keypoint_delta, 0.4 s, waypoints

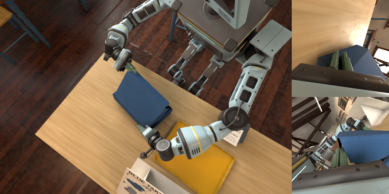R -73 764 394, 64 -6 -77, -57 63 -53, 2. L -51 896 138, -55 63 54, -39 -77 51, 12. Base. Camera 946, -2 94 33, 100 2 0

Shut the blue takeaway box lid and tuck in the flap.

R507489506489499490500500499 L500501501500499500500499500 B500500500
